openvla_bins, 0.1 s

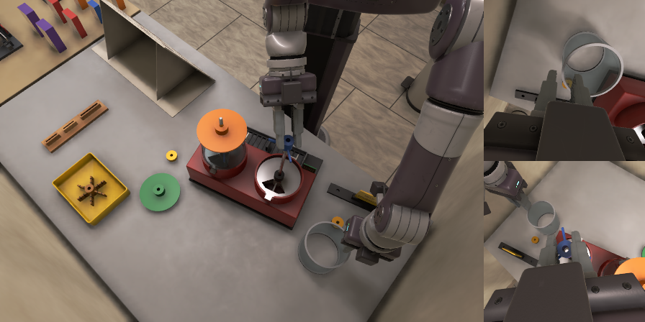R 89 -39 631, 8 94 34, -99 10 -5, 22. L 242 187 704, 0 44 90, -93 -33 16, 23. Base. Camera 1667, 0 -43 -90

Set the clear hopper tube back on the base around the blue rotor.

128 129 130 128 128 128 35 128 128 128 128 128 128 64 128 128 128
